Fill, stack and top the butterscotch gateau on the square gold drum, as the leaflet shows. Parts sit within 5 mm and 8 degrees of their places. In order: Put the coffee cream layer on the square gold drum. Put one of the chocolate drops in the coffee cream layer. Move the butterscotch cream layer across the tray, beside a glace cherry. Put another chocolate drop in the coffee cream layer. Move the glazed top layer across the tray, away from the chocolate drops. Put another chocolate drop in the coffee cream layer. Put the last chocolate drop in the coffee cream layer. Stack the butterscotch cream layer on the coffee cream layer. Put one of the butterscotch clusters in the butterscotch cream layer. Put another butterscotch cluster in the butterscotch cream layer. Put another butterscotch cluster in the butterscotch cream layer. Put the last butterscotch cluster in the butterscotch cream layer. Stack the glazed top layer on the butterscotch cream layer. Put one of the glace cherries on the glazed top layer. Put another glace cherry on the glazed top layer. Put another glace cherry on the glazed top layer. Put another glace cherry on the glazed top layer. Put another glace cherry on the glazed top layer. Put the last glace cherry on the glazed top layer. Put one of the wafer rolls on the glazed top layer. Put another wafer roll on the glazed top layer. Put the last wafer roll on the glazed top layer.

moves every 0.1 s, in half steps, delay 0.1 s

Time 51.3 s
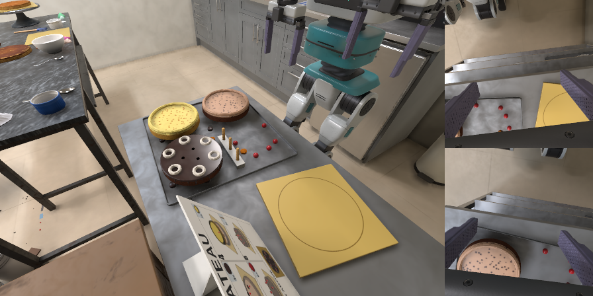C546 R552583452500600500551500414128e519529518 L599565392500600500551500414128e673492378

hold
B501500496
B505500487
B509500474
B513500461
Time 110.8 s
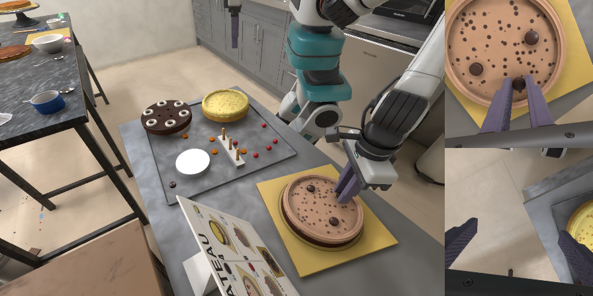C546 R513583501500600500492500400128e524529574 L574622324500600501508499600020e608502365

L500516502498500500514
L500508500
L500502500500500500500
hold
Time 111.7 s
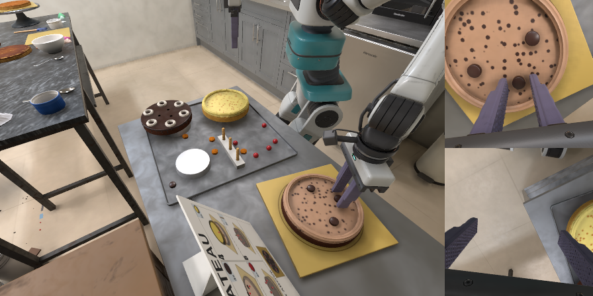C546 R513583501500600500492500400128e524529574 L573621325500600500508500600034e608501365

L432472512500490502500e480494497
L403486516500488502500
L388498520500486502500
L384504520497484504500
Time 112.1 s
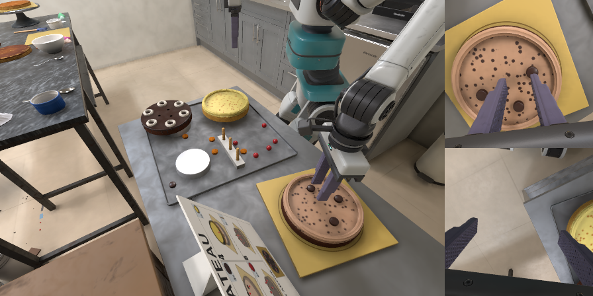C546 R513583501500600500492500400128e524529574 L553617328499600500499500600037e600501363

L384504520497484504500
L382502521499486504500
L382504521499486506500
L382504519499484506500
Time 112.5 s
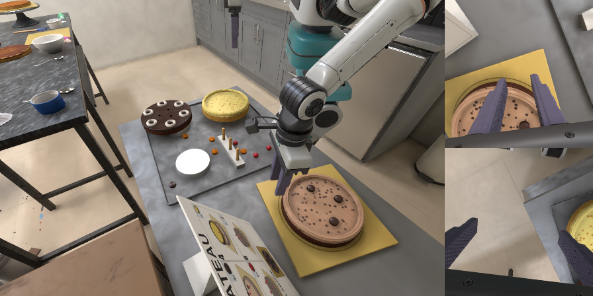C546 R513583501500600500492500400128e524529574 L524618334496600499486501599037e587509359

L384502520499484506500
L394502519497488504500e467596479
L402502518497490504500e470630482
L405500513499488506500e466656495
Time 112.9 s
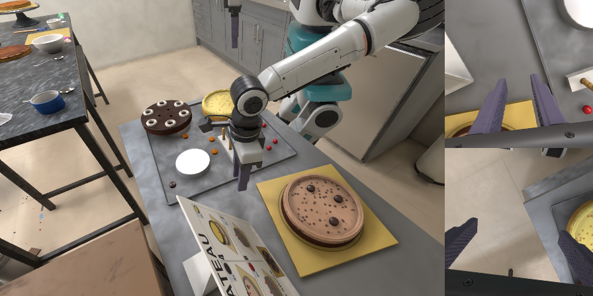C546 R513583501500600500492500400128e524529574 L504619338494600498477501597037e578531354

L412502509499488506500e447654517
L407500515497488506500
L400502518497488504500
L386500520497488506500
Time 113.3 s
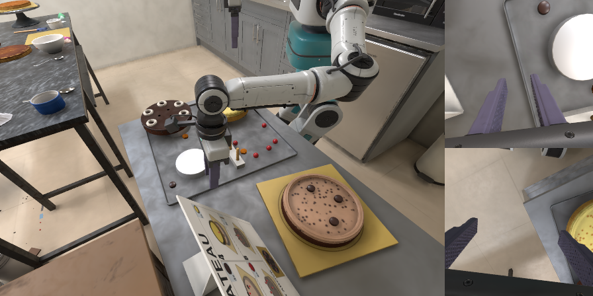C546 R513583501500600500492500400128e524529574 L484620341492600498467500594037e562558361

L384500520497488506500
L392498517497488506500
L415496512495490505500
L445496506
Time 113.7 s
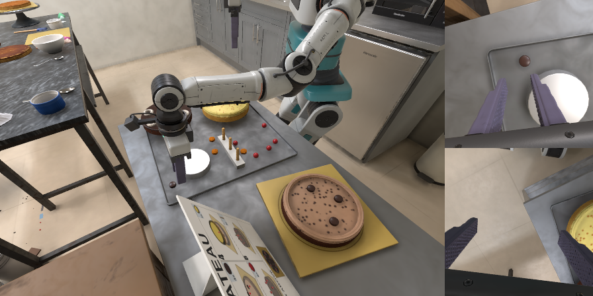C546 R513583502500600500492500400128e524529574 L461620346490599496458499591037e538558375

L470496500497498504500
hold
hold
hold
